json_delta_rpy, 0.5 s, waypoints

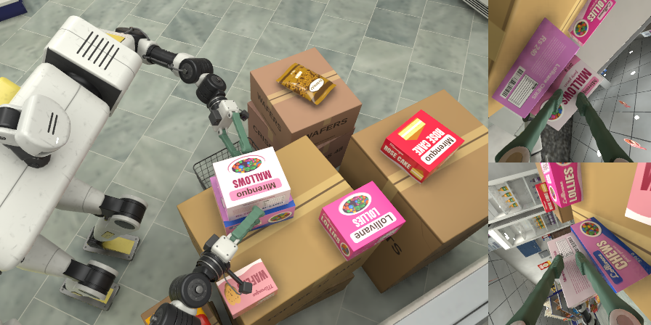R 639 115 676, 32 91 -25, -25 -17 -95, 26. L 554 291 673, 63 -77 -5, 40 27 87, 29. Camera 747 -254 1582, -17 49 -86, 96 28 -3

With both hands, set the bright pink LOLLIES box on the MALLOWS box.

{"right": {"position": {"x": 64.8, "y": -8.3, "z": 0.9}, "rotation": {"roll": -0.2, "pitch": -1.0, "yaw": -1.2}}, "left": {"position": {"x": 43.8, "y": 56.2, "z": 1.4}, "rotation": {"roll": 10.3, "pitch": -10.5, "yaw": -7.0}}}
